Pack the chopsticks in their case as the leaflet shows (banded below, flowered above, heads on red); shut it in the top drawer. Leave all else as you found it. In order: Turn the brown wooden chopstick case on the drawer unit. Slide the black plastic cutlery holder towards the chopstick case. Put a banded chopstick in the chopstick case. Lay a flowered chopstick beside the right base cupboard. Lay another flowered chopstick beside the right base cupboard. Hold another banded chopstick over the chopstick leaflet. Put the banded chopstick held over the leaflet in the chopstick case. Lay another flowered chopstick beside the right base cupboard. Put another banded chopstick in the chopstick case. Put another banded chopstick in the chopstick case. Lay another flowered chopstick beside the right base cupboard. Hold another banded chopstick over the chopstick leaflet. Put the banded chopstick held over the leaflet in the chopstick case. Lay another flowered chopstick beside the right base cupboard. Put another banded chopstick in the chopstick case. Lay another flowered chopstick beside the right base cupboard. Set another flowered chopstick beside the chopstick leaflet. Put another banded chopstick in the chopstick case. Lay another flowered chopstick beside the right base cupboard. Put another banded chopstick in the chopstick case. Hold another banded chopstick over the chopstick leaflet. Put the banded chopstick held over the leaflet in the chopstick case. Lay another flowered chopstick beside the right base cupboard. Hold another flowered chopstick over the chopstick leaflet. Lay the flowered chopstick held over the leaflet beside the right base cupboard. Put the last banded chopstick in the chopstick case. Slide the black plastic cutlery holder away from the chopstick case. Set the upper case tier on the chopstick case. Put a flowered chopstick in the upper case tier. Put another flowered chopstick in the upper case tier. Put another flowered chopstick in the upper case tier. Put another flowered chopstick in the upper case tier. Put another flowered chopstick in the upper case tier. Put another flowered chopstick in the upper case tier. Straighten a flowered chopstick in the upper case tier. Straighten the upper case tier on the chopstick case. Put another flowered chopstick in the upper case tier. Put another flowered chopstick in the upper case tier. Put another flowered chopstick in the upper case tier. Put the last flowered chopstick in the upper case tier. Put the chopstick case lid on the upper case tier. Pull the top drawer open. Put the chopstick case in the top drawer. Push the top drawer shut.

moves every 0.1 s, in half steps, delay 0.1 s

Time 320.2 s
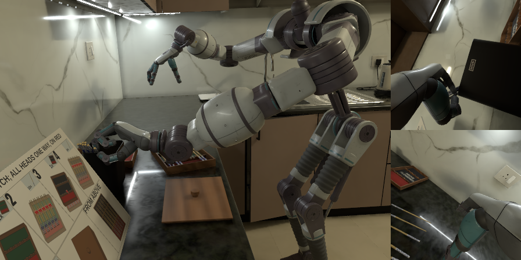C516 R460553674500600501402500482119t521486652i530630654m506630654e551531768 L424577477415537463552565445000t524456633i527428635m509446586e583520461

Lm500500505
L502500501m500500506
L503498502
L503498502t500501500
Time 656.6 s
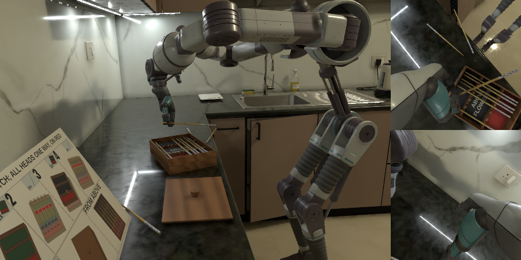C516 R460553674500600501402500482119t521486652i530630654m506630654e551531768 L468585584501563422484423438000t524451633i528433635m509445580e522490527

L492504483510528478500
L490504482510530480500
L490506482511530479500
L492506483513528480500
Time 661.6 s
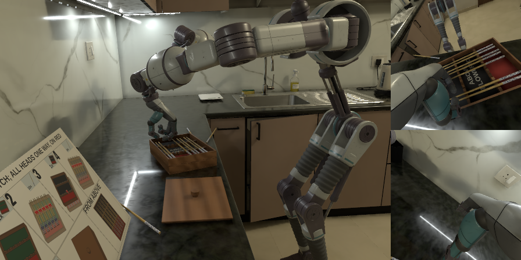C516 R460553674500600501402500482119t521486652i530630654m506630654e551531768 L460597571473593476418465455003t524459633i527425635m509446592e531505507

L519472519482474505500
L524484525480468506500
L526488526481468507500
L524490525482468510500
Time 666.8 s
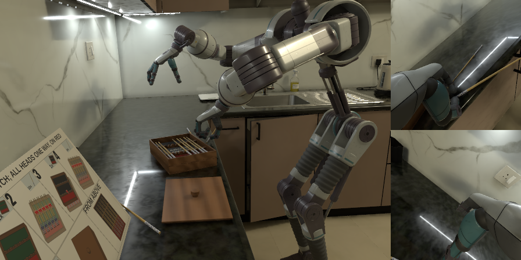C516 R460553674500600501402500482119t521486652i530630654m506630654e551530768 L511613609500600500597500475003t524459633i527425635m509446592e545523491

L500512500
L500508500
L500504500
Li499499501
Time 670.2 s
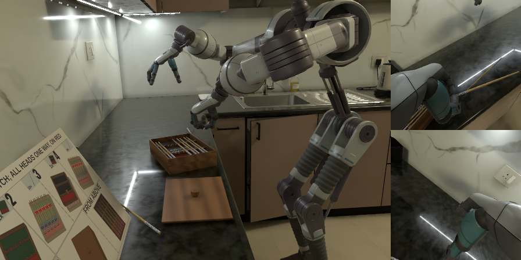C516 R460553674500600501402501482119t521486652i530630654m506630654e551531768 L506596593506598517599496490000t524453632i527432635m509445581e562512472

L471484398498472492500e556478462
L470486399498474492500e553478465
L473492399498474492500e552484467
L471492398500472493500e550484471
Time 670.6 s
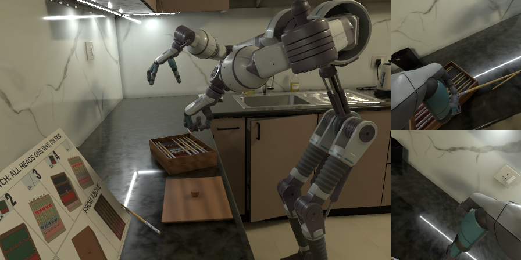C516 R460553674500600501402500482119t521486652i530630654m506630654e551531768 L500592572508598519599490510000t524453632i527432635m509445581e574507464

L471494398502472494500e551488473
L471496398502472494500e545490479
L470498399502472494500e541492481
L474504407502476494500e533494486
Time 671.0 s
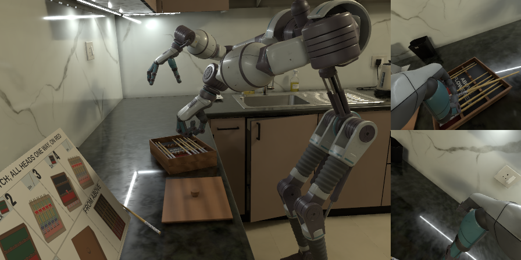C516 R460552674500600501402500482119t521486652i530630654m506630654e551531768 L494591551509597522595485529000t524453632i527432635m509445581e585504458

L476504423502480497500
L487510454501488498500
L496516483
L500514500
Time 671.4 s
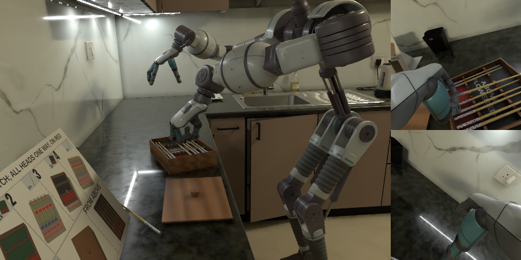C516 R460553674500600501402500482119t521486652i530630654m506630654e551531768 L489592535509596525589481542000t524453632i527432635m509445581e591504456

L499510502
L500506500
L500504500
hold
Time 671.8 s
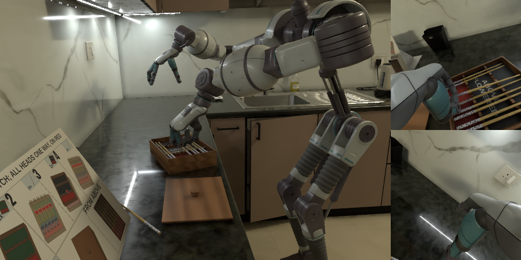C516 R460553674500600501402500482119t521486652i530630654m506630654e551531768 L489594535509597525589481542000t524453632i527432635m509445581e590505456

hold
hold
L503520502502494501500
L506538502506492502500
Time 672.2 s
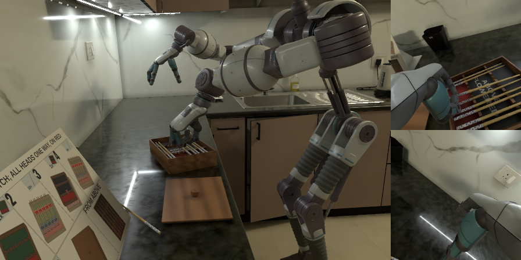C516 R460553674500600501402500482119t521486652i530630654m506630654e551531768 L489595535509597525589481542000t524453632i527432635m509445581e590505456

L506540502504494500500
L500522500
L500514500
L500512500
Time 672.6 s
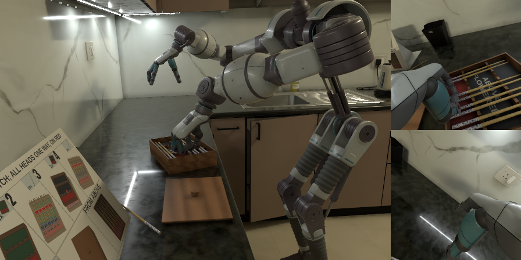C516 R460553674500600501402500482119t521486652i530630654m506630654e551531768 L490601536507596527587481545000t524453632i527432635m509445581e590508456

Lt500498500i501503498
hold
hold
Lt500499500i500502499
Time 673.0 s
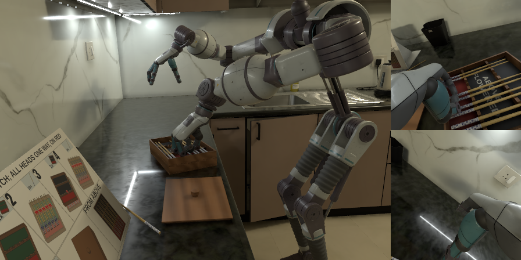C516 R460553674500600501402500482119t521486652i530630654m506630654e551531768 L490602536507596527587481545000t524452633i528432635m509445581e590509456

Lt500500499i499500500
Lt500501500i500499500
Li500499500
Lt500502500i500498500
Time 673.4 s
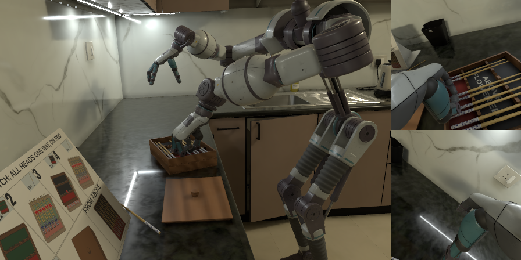C516 R460553674500600501402500482119t521486652i530630654m506630654e551531768 L490602536507596527587481545000t524453633i528432635m509445581e590509456

Lt500502500i500498500m500500501
Lt500505500i499494500m500501505
Lm500500507
Lm500500508
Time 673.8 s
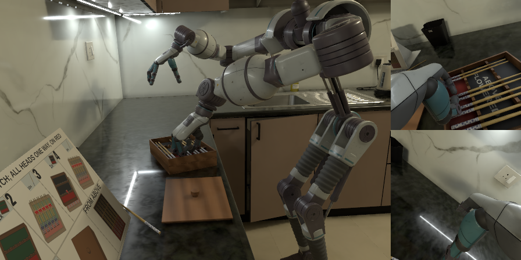C516 R460553674500600501402500482119t521486652i530630654m506630654e551531768 L490602536507596527587481545000t524456633i527428635m509445584e590509456

Lm500500507
L500492500
L499478497e505484496
L500460500m499500502e505478496
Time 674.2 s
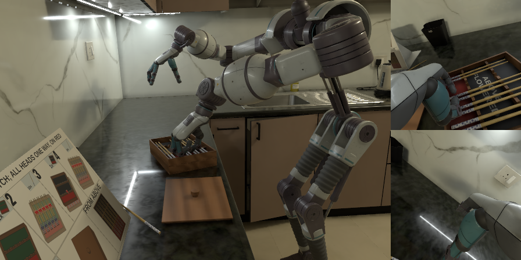C516 R460553674500600501402500482119t521486652i530630654m506630654e551531768 L490601536507596527587481545003t524458633i527425635m509446592e590509456

L500444507e504476498
L503442533497504498500e484478506
L505450573492508497500e447476523
L507468603488512497500
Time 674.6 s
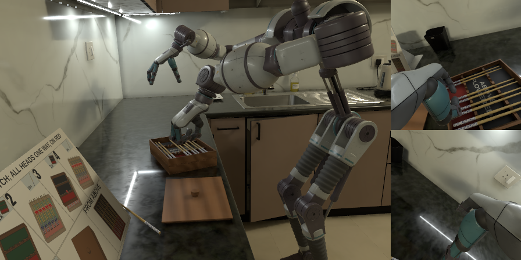C516 R460552674500600501402500482119t521486652i530630654m506630654e551530768 L491590539508596526588481544003t524458633i527425635m508446593e590504456

L507474614485512497500
L509482615485512497500e403492554
L510492616486512500500e398490562
L512502615487514501500e399496571
